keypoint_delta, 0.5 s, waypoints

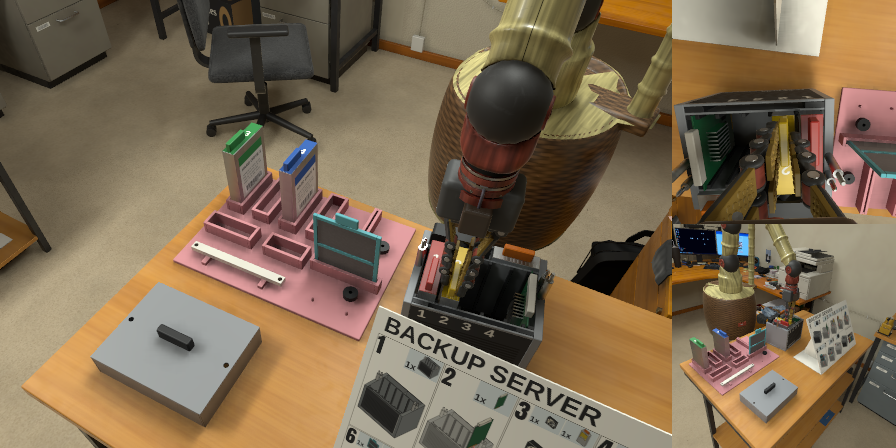R 179 555 435, 0 100 0, -95 0 32, 10. Camera 737, 1 72 69, 100 -2 0

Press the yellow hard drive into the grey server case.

R502492502511500497489500506
